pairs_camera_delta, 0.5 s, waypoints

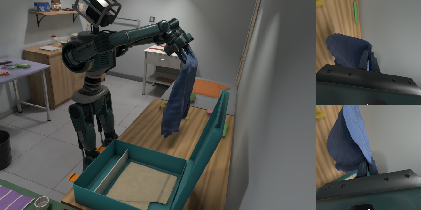R 147 -234 1204, 60 72 34, 76 -40 -50, 7. L 198 -286 1339, 54 83 14, 65 -30 -70, 6. Base. Camera 1646, 9 -89 -45

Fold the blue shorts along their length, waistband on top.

R: position x=+84 y=+16 z=-26 rotation rx=-2.2 ry=+2.6 rz=-5.8 grip=+1 | L: position x=+85 y=+22 z=-22 rotation rx=-2.3 ry=+1.7 rz=-5.7 grip=-2 | base forward=+0 left=+0 turn_left=+0.0
